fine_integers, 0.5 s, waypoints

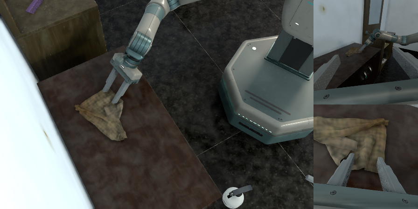R 693 -555 532, 58 -19 -79, -31 -95 1, 55. L 630 175 807, 4 -100 -7, -98 -5 21, 128. Camera 1133 -57 1664, -40 -25 -88, -55 83 1
69304,-55544,53174,28411,-4434,9743,5517,62970,17548,80724,13849,-10740,10479,12800

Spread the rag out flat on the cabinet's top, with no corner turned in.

64983,-55815,52859,28413,-4416,9762,5464,62968,17557,80717,13839,-10742,10489,12800
